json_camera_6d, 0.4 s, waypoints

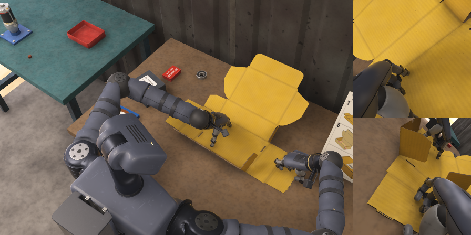R 408 210 1560, 1 57 82, -77 -52 37, 31, tips 16 15 107, 16 77 108, 6 44 74, -10 40 66, -22 39 59. L 177 68 1688, 10 63 77, -65 63 -43, 71, tips 15 11 123, 15 -105 124, 7 -43 74, -9 -40 66, -21 -39 59. Base. Camera 1370, -9 -63 -77
{"right": {"position": [0.408, 0.210, 1.560], "rotation": [-0.642, 0.631, -0.435, -0.766, -0.522, 0.374], "gripper": 0.031, "thumb": [0.016, 0.015, 0.107], "index": [0.016, 0.077, 0.108], "middle": [0.006, 0.044, 0.074], "ring": [-0.010, 0.040, 0.066], "little": [-0.022, 0.039, 0.059]}, "left": {"position": [0.177, 0.068, 1.688], "rotation": [0.757, 0.452, -0.472, -0.646, 0.629, -0.432], "gripper": 0.071, "thumb": [0.015, 0.011, 0.123], "index": [0.015, -0.105, 0.124], "middle": [0.007, -0.043, 0.074], "ring": [-0.009, -0.040, 0.066], "little": [-0.021, -0.039, 0.059]}, "base": [0.000, 0.000, 0.000]}

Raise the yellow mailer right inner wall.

{"right": {"position": [0.403, 0.198, 1.553], "rotation": [-0.643, 0.627, -0.440, -0.766, -0.543, 0.345], "gripper": 0.029, "thumb": [0.016, 0.017, 0.106], "index": [0.016, 0.078, 0.108], "middle": [0.006, 0.044, 0.074], "ring": [-0.010, 0.040, 0.065], "little": [-0.021, 0.039, 0.059]}, "left": {"position": [0.178, 0.080, 1.702], "rotation": [0.762, 0.452, -0.464, -0.638, 0.649, -0.415], "gripper": 0.056, "thumb": [0.024, -0.001, 0.126], "index": [0.015, -0.110, 0.121], "middle": [0.007, -0.043, 0.074], "ring": [-0.009, -0.040, 0.066], "little": [-0.021, -0.039, 0.060]}, "base": [0.000, 0.000, 0.000]}
